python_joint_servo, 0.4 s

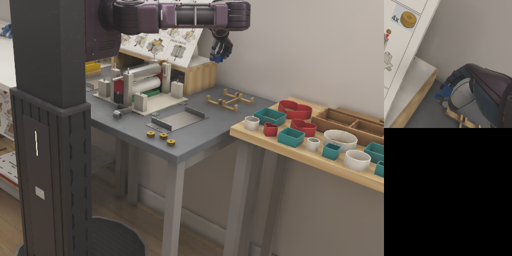R joints 98 52 -108 103 65 -43 70, 566 -146 979, 0 30 -95, 100 0 0, 24, tips 13 20 104, 17 57 105, 3 56 105, -11 56 102, -23 54 92. Torso joints 672. Base. Camera -863 -1088 1415, 74 53 -40, 61 -79 8
arm.servo_j([1.707, 0.899, -1.891, 1.797, 1.133, -0.758, 1.226])
arm.gripper.move(0.024)
arm.move_thumb(0.013, 0.020, 0.104)
arm.move_index(0.017, 0.057, 0.105)
arm.move_middle(0.003, 0.056, 0.105)
arm.move_ring(-0.011, 0.056, 0.102)
arm.move_little(-0.023, 0.054, 0.092)
torso.move(0.672)
base.move(0.000, 0.000, 0.000)

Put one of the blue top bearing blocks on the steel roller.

arm.servo_j([1.905, 0.999, -1.867, 2.037, 1.235, -0.936, 1.283])
arm.gripper.move(0.009)
arm.move_thumb(0.012, 0.037, 0.099)
arm.move_index(0.017, 0.047, 0.102)
arm.move_middle(0.003, 0.052, 0.103)
arm.move_ring(-0.010, 0.053, 0.102)
